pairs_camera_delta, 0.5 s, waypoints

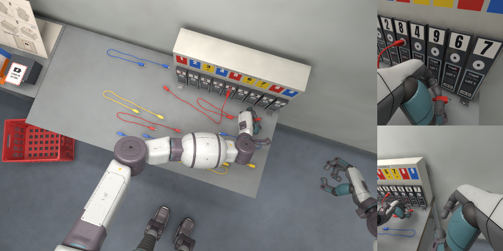R 507 182 1002, -56 -5 83, 38 -90 21, 13, tips 24 34 133, 26 82 135, 9 54 93. L 319 -30 1256, 57 -9 82, 37 92 -16, 1, tips 25 -41 133, 28 -70 136, 9 -55 84. Base. Camera 1286, -1 -15 -99

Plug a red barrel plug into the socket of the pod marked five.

R: position x=+0 y=+0 z=+0 thumb thumb_x=+0 thumb_y=-1 thumb_z=+0 middle middle_x=+0 middle_y=+0 middle_z=-1 | L: position x=-62 y=-1 z=-69 rotation rx=-11.7 ry=+1.1 rz=-10.6 grip=-1 thumb thumb_x=+2 thumb_y=-13 thumb_z=-6 index index_x=+2 index_y=+12 index_z=-7 middle middle_x=+0 middle_y=-1 middle_z=-4 | base forward=+0 left=+0 turn_left=+0.0
